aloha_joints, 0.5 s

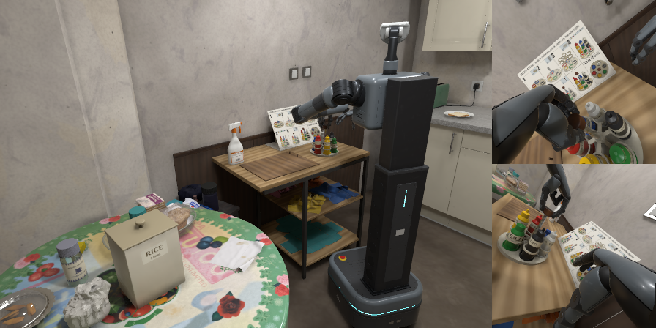R joints 55 26 -22 38 92 -72 -78, 707 -161 135, 7 28 -96, 26 92 29, 96, tips 17 -13 122, 29 106 123, 6 107 125, -18 107 121. L joints 50 37 -65 107 23 -95 95, 579 60 186, 0 -1 -100, -92 -39 0, 26, tips 18 -25 124, 25 -68 125, 6 -67 124, -14 -43 56. Torso joints 745. Base. Camera -1325 985 762, 91 -18 -37, -21 -98 -5
[0.869, 0.646, -1.128, 1.867, 0.408, -1.653, 1.661, 0.27, 0.018, -0.025, 0.124, 0.025, -0.068, 0.125, 0.006, -0.067, 0.124, -0.014, -0.043, 0.056, 0.962, 0.455, -0.383, 0.668, 1.607, -1.255, -1.356, 1.00, 0.017, -0.013, 0.122, 0.029, 0.106, 0.123, 0.006, 0.107, 0.125, -0.018, 0.107, 0.121, 0.745, 0.000, 0.000, 0.000]

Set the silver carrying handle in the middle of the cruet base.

[0.858, 0.832, -1.144, 1.959, 0.509, -1.245, 1.223, 0.12, 0.023, -0.063, 0.108, 0.023, -0.046, 0.117, 0.006, -0.049, 0.117, -0.013, -0.043, 0.056, 0.973, 0.449, -0.382, 0.642, 1.609, -1.257, -1.369, 0.99, 0.017, -0.013, 0.122, 0.029, 0.106, 0.123, 0.006, 0.107, 0.125, -0.018, 0.107, 0.121, 0.745, 0.000, 0.000, 0.000]
